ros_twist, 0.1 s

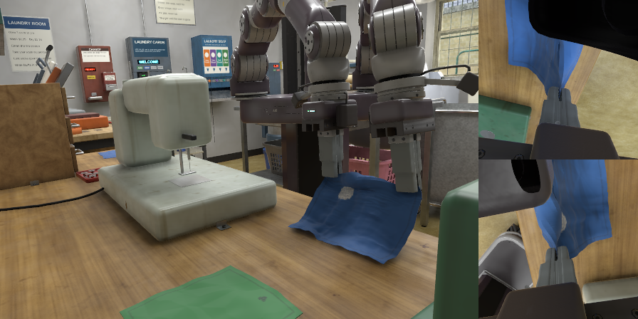R 537 73 873, 7 4 -100, 80 -60 4, 2. L 617 184 874, 13 10 -99, -80 60 -5, 2. Camera 1152 81 1029, -94 -28 -21, -27 96 -6

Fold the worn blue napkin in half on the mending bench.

right_twist: {linear: {x: -0.020, y: 0.014, z: 0.179}, angular: {x: -0.01, y: -0.13, z: 0.00}}
right_gripper: {position: 0.004}
left_twist: {linear: {x: -0.019, y: 0.013, z: 0.178}, angular: {x: -0.04, y: -0.09, z: 0.00}}
left_gripper: {position: 0.003}
